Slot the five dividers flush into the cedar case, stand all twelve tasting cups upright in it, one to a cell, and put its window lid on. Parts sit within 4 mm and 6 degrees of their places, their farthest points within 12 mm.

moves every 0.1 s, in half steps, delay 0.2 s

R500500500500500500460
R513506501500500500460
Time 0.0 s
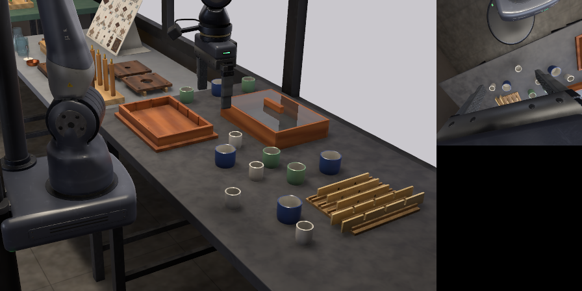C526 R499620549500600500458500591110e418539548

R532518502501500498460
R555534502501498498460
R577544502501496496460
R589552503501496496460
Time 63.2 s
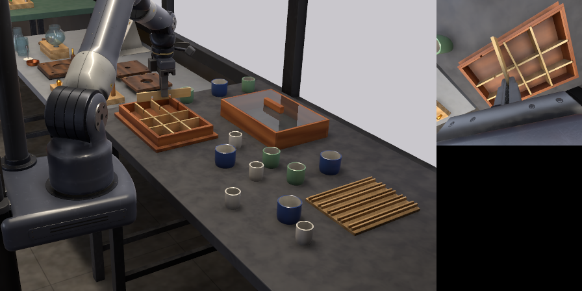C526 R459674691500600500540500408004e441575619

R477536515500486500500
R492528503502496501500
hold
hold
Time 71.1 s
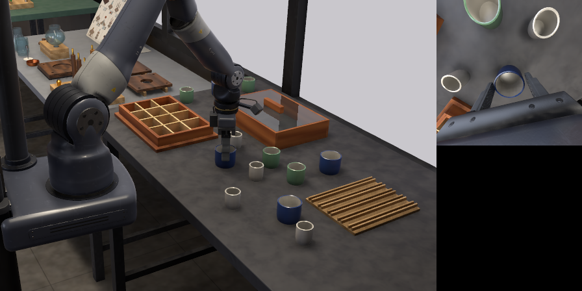C526 R509689620500600500500500400066e471562588

hold
R499494497
R499478497
R499456497
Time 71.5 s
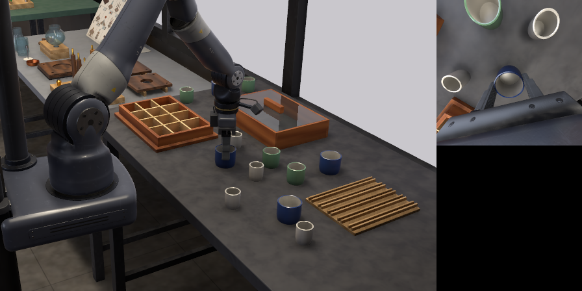C526 R509689620500600500500500400056e471562588

R499436497
R499428497
R498440499
R500462500
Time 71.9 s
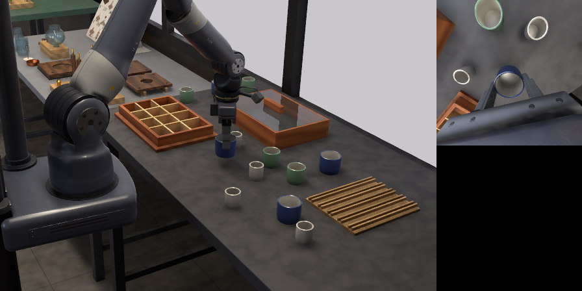C526 R509676620500600500500500400056e466556583

R501482498
hold
R499498497
hold
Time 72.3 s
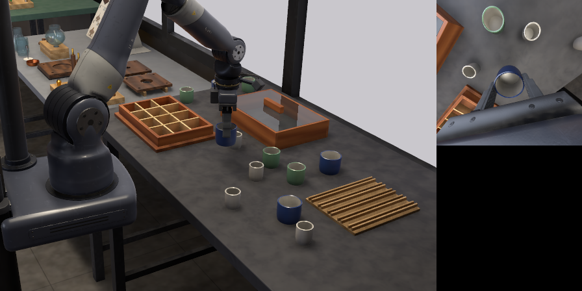C526 R509672620500600500500500400056e463554581

B500501500
B502507501
B505518504
B508530506
B510541508
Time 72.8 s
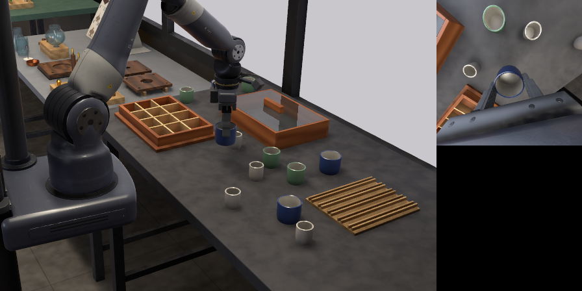C526 R508672625500600500501500400056e463554585

B512549510
B514556512
B516561513
B516563513
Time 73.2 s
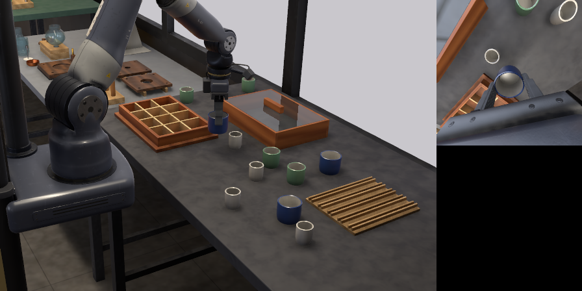C526 R501672647500600500504500400056e457554607

B516564513
B515560512
B514554511
B512547510
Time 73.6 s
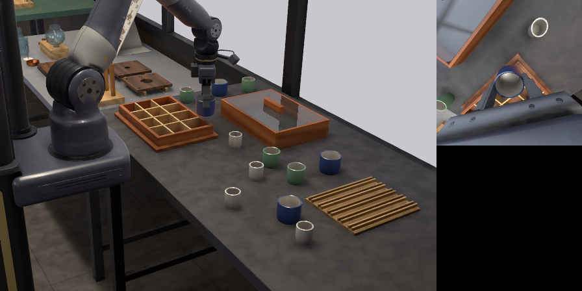C526 R491672681500600500508500400056e449554636

B510538508
B507528505
B504516503
hold
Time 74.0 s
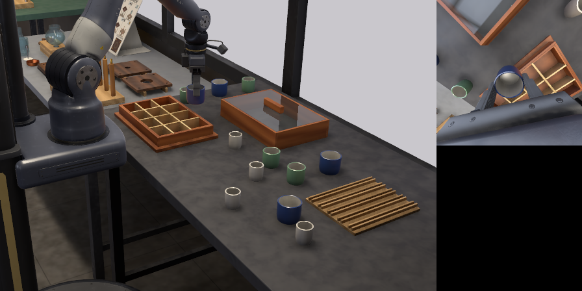C526 R485672697500600500510500401056e443554654

hold
hold
hold
hold
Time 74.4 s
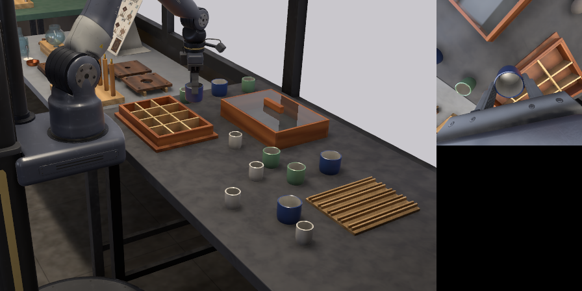C526 R485672698500600500510500401056e443554656

hold
hold
R497498490500502500500
R490498470500504500500
R482498446500508500500
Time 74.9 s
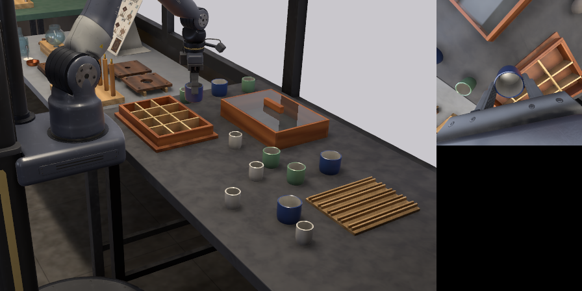C526 R484672698500600500510500400056e443554656

R474498423502512501500
R473502421500514500500
R482512446500510500500
R491518473
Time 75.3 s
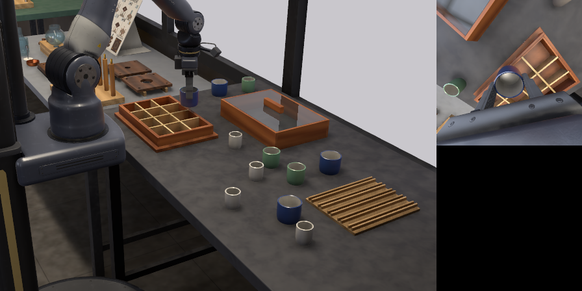C526 R479672684500600500502500400056e439549648

R497510490
R497502497
hold
hold
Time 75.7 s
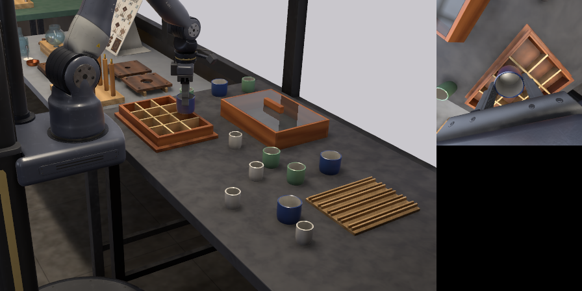C526 R478675681500600500500500400056e440549647

hold
R499502497
R495512496
R493526497501502498500
R494538498
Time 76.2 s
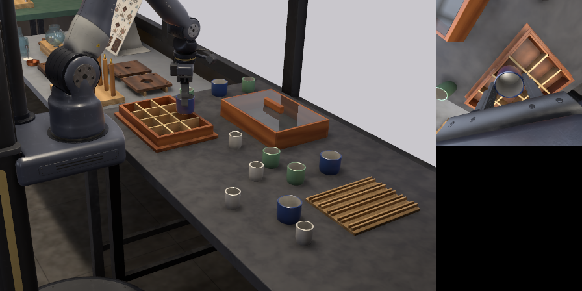C526 R478677681500600500500500400056e440550648

R498542499500500500500
R501536498
R501524498
R499510497
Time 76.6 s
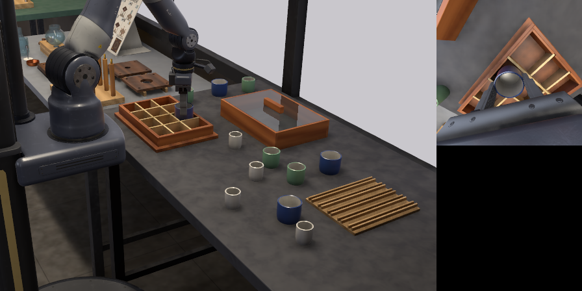C526 R477685681500600500500500400056e445554652

hold
hold
R499502497500500500512
hold
hold
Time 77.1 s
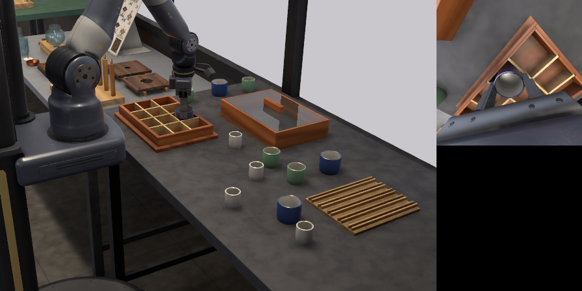C526 R477686681500600500500500400056e446554653

hold
R498488499
R500460500
R508448484500504500500
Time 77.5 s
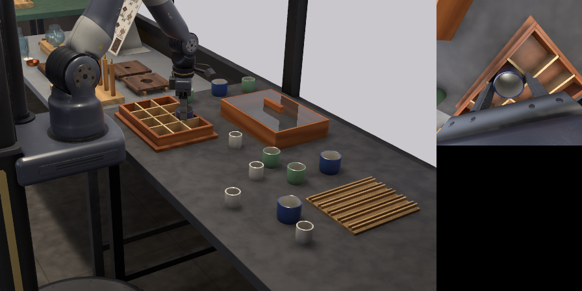C526 R477686681500600500500500400068e445554653

R527466448500512500500
R544488416500520500500
R553498403500526500500
R555498399500526500500
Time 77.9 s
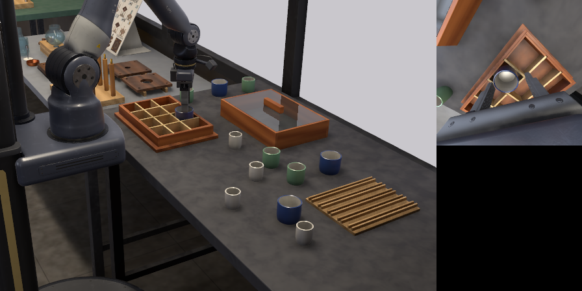C526 R482678671500600500491500400068e444550644

R553500396498526499500
R553500398498524499500
R555500399498524499500
R555500399498526499500
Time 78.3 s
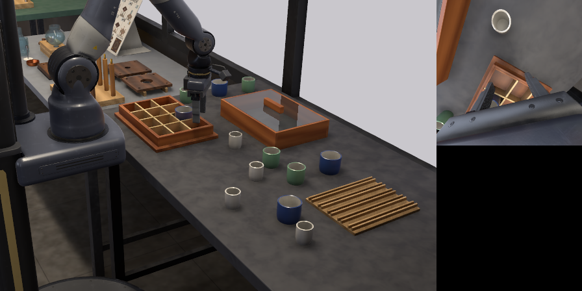C526 R493678650500600500473500404068e449550634

R553500398498526499500
R554498401500526500500
R554500401500526500500
R553500398498526499500
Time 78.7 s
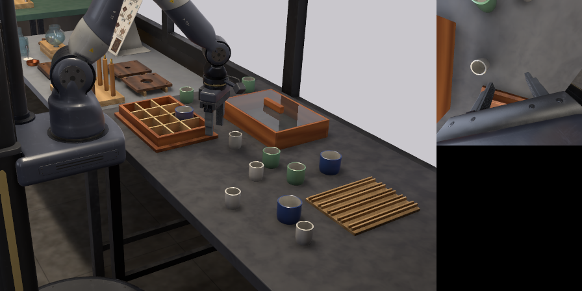C526 R503678631500600500457500410068e455552624

R553500398498524499500
R554498401499524497500
R554500401498526499500
R552500400498526499500
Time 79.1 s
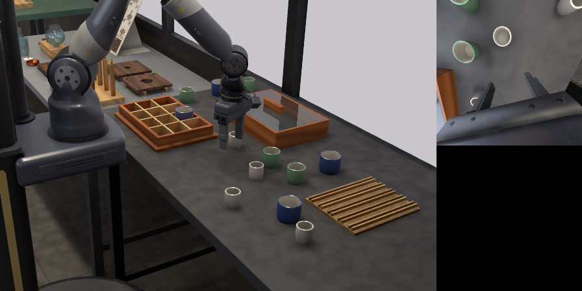C526 R515678610500600501441500419068e461556613

R551500402500524500500
R552498400500526500500
R551498402498526499500
R551500402499524497500
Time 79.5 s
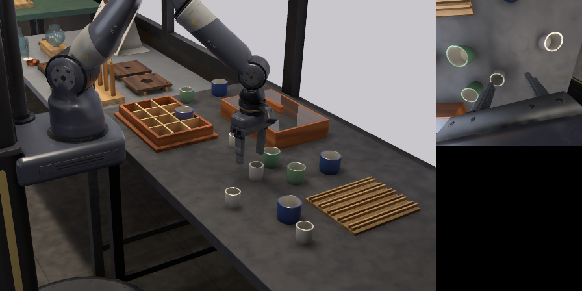C526 R526678588500600501426500432068e468563602

R551500402499524497500
R550500404500524500500
R548498409500524500500
R541502422498522499500
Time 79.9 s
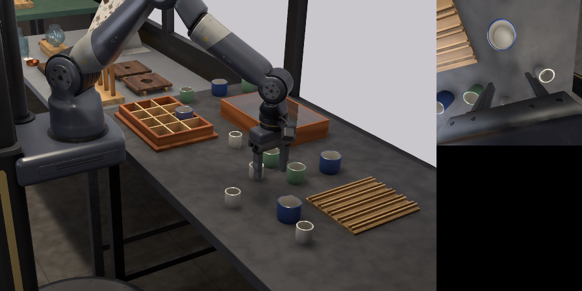C526 R538678566500600500415500447068e474574591

R527506446498514499500
R516508470498508499500
R507504488
hold
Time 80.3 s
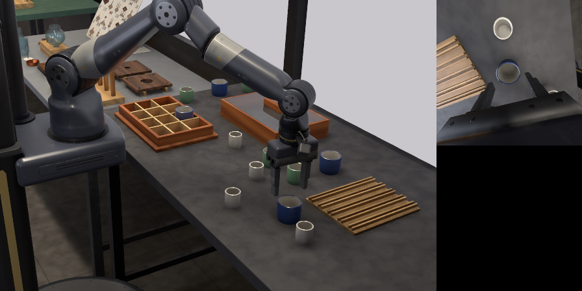C526 R546680551500600500408500460068e478583585

hold
hold
hold
R497504503
R493518506
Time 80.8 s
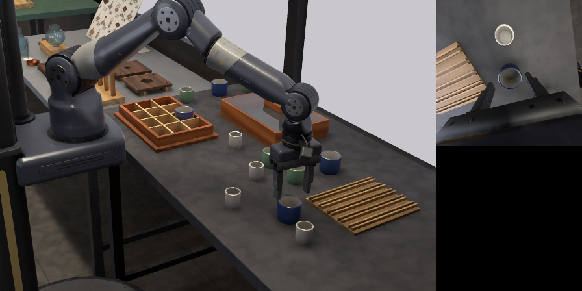C526 R546680551500600500408500460068e479583585

R493532508
R495540507
R497536503
R497522501
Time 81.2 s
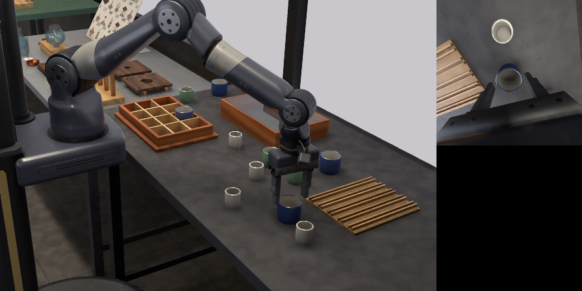C526 R545686552500600500408500460068e480585585

R498510499
hold
hold
R499496502
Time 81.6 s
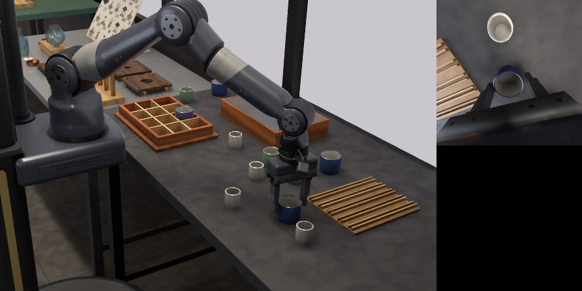C526 R545690552500600500408500460068e481587584

hold
R499498502500500500480
hold
hold
hold
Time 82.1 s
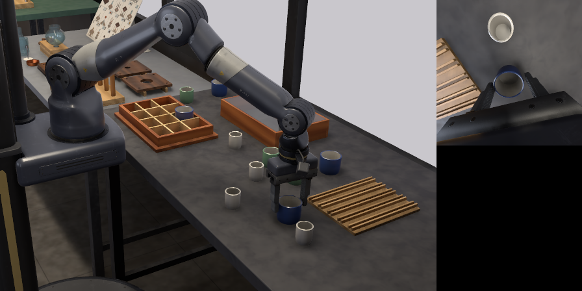C526 R545689552500600500408500460063e481587584

hold
hold
R497488501
R497460501
R496432505
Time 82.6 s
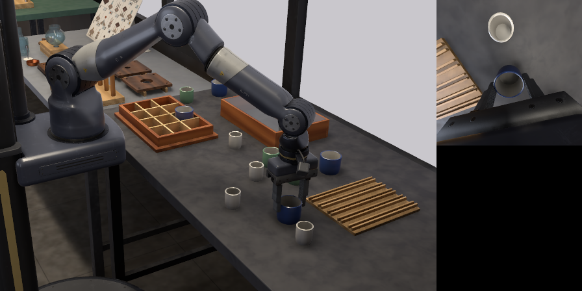C526 R545689552500600500408500460058e480587584

R489416517
R479420537
R464444565
R454472585
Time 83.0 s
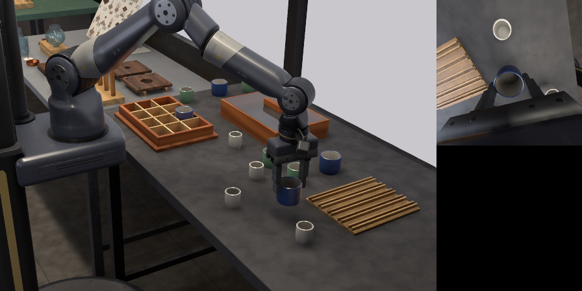C526 R543673555500600499408500460058e475576588

R451490593502500501500
R450496594
R448498596
R448498596
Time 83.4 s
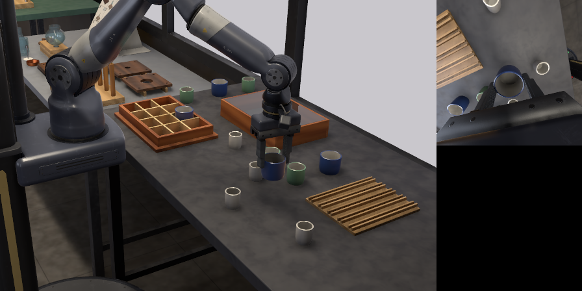C526 R532670577500600500408500460058e467564598

R450498594
R450498594
R450498594
R448498596
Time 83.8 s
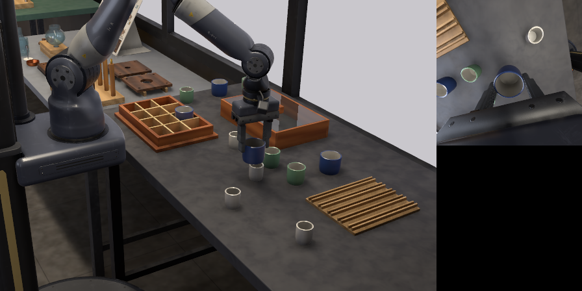C526 R521670598500600500408500460058e460556609

R450498596
R450498594
R451498593502498501500
R448498594
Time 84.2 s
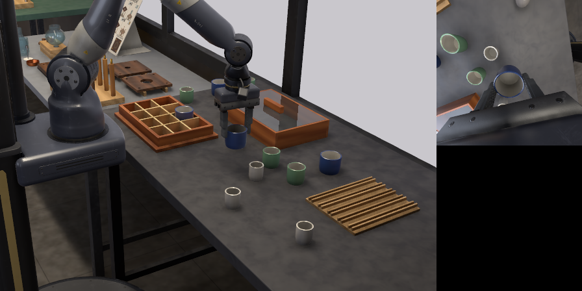C526 R512670616500600500408500460058e453551618

R448498594
R450498594
R450500594
R450500594
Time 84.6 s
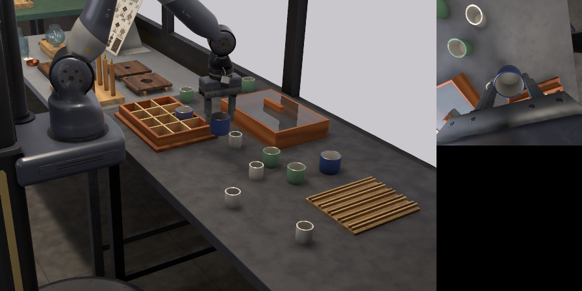C526 R501670636500600500409500459058e447548627

R450498594
R451502593
R454508585
R462518569
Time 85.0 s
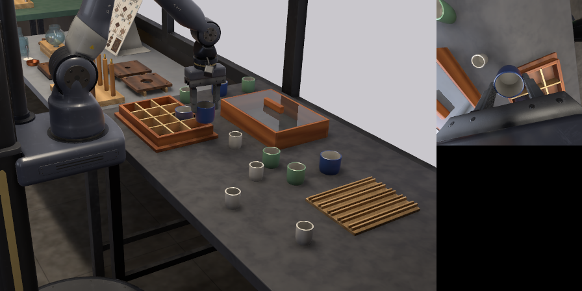C526 R491670657501600500409500459058e442547635

R478528541
R492528514
R499516502
hold
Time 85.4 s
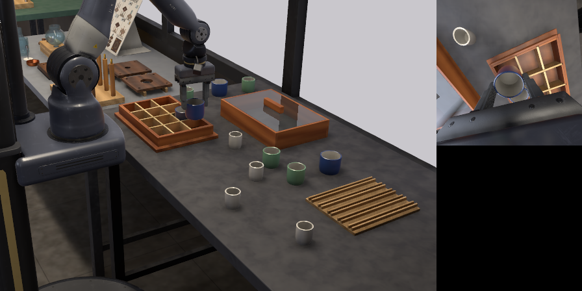C526 R486675667500600500409500459058e443549641

R501498498
hold
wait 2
R501504498
R503514499
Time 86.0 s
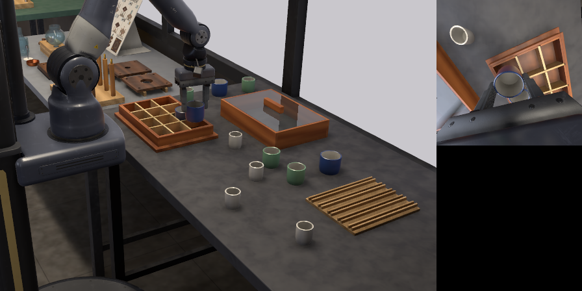C526 R486676667500600500409500459058e443549641

R503528499
R501538498
R499538497
R498532499
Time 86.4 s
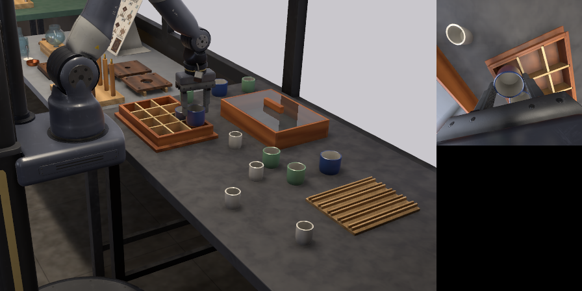C526 R486681667500600500409500459058e448552643

R498518499
R501506498
hold
hold
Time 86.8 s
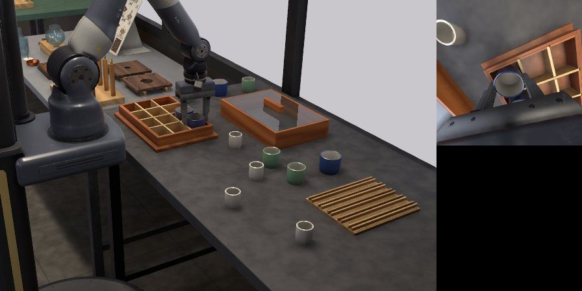C526 R486686667500600500409500459058e451554645

R498500499500500500510
hold
hold
hold
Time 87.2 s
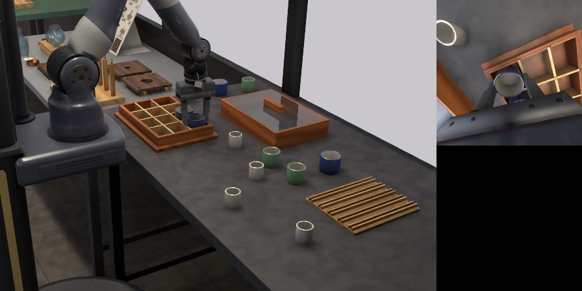C526 R486686667500600500409500459067e451554646

R499496497
R499474497
R503448499
R530452484500510500500
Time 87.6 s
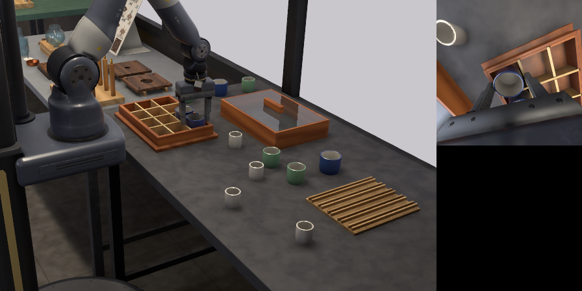C526 R486682667500600500409500459068e449553645

R564474463502524501500
R586492450504532501500
R594498447504536501500
R598500446502536501500
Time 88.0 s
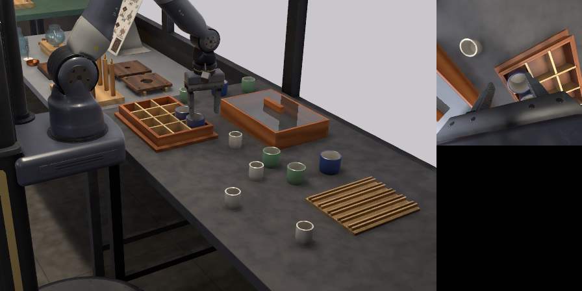C526 R498677660500600502404500473068e451552639

R596500445503536499500
R596500445503536499500
R597500444503538499500
R596500445503536499500
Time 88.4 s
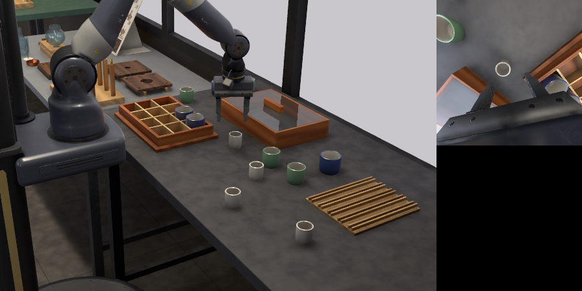C526 R519677649500600504400500500068e462558633

R596498447503536499500
R598498446503536499500
R596500445503536499500
R596500445503536499500
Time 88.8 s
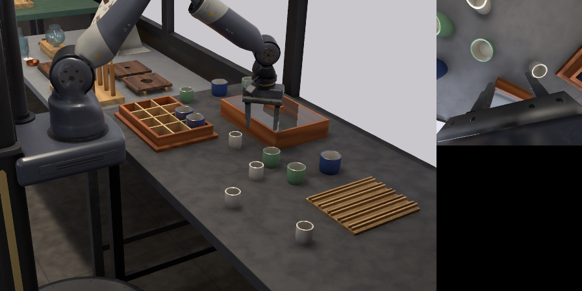C526 R543677635501600506405499531068e473567627

R596500447501536496500
R596498445501536496500
R596498447501536496500
R593498448503536497500
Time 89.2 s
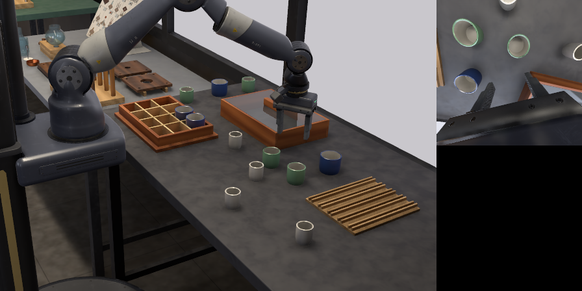C526 R564677624504600507417500555068e484580621

R588500451503534497500
R567506462501524496500
R540512479499514497500
R519508490499508497500
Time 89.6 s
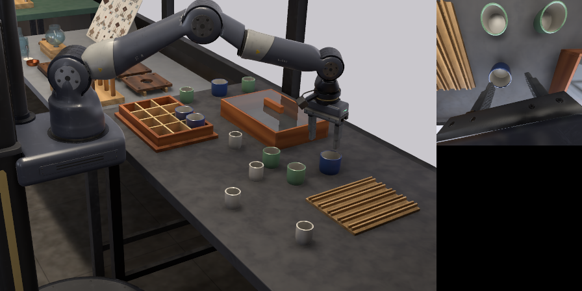C526 R579678615506600507429499571068e494599615

hold
hold
hold
hold
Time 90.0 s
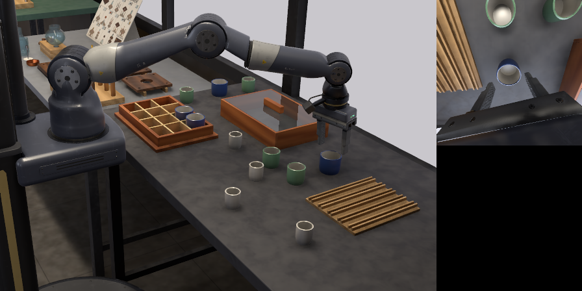C526 R582680614507600507432500573068e495603615

R498504499
R496520499
R496532499
R496536499
R498532499
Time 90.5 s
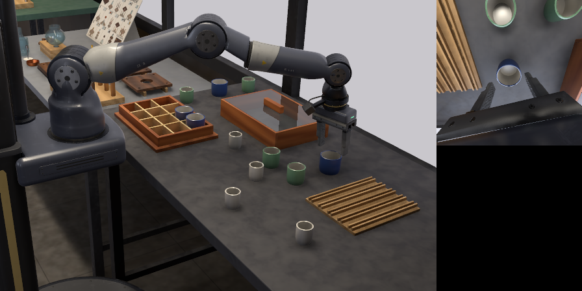C526 R582683614507600507432500573068e496605615

R498518499
R498506499
hold
hold
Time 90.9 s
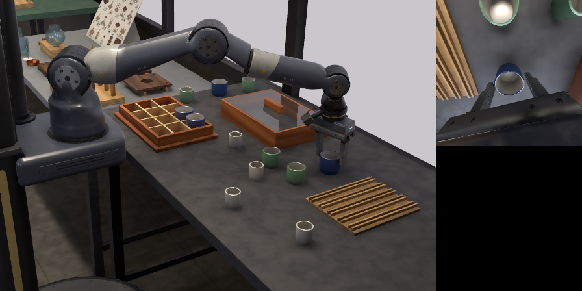C526 R582689613507600507432500573068e496607615

hold
R498498499500500500480
hold
hold
hold
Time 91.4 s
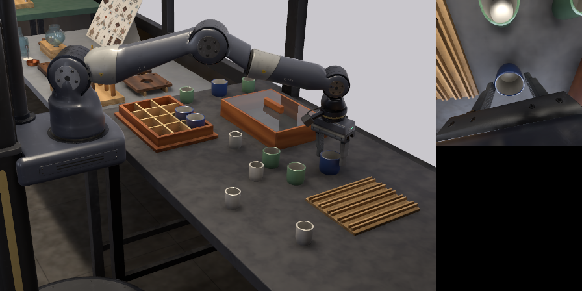C526 R582689613507600507432500573057e496607615

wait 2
R497488501
R497460501
R492430503500498500500
R481412510
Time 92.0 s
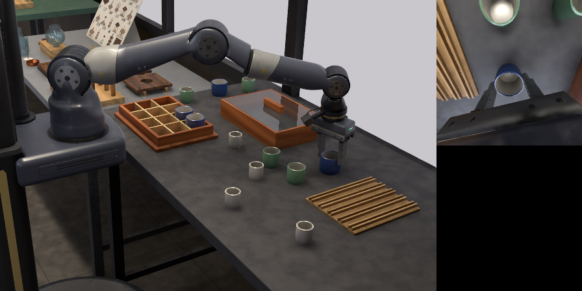C526 R582686613507600507432500573057e496606615

R462416526500494500500
R437440546500490500500
R417468560500488500500
R408486565500488500500
